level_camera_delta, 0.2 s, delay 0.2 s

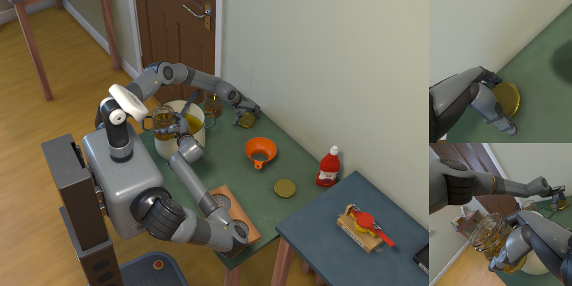R -177 1399 1328, -83 32 46, 50 5 87, 84, tips 12 -1 124, 28 99 125, 6 100 125, -17 99 121. L 162 1626 1573, -2 100 -2, -87 -3 -49, 96, tips 17 12 122, 29 -104 124, 6 -107 125, -18 -106 122. Base. Camera 1644, 1 75 66, 100 -1 0

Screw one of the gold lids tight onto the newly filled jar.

R500499499500500500485t507545496i498474502m500488500r500494501 L500500500500500500475t500490502i499510501m500510500r501512500 B500500500
